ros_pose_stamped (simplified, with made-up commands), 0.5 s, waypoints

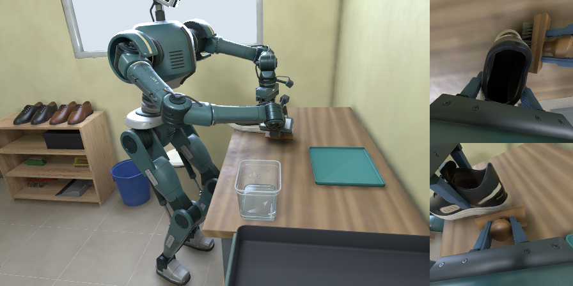R 510 6 47, -15 78 -60, 99 15 -5, 37. L 434 92 74, 0 2 -100, -10 -100 -2, 69. Base. Camera 853 -1054 517, -46 78 -42, 87 48 -7
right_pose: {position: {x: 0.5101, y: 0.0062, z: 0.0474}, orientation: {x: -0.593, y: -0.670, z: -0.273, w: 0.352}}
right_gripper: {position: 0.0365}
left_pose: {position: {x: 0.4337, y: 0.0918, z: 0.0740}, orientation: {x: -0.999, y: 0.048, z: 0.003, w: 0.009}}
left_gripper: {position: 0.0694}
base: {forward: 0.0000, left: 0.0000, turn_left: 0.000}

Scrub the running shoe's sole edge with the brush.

right_pose: {position: {x: 0.5145, y: 0.0057, z: 0.0485}, orientation: {x: -0.593, y: -0.669, z: -0.278, w: 0.353}}
right_gripper: {position: 0.0000}
left_pose: {position: {x: 0.4283, y: 0.0893, z: 0.0737}, orientation: {x: -0.996, y: 0.087, z: 0.003, w: 0.005}}
left_gripper: {position: 0.0606}
base: {forward: -0.0001, left: 0.0000, turn_left: 0.000}
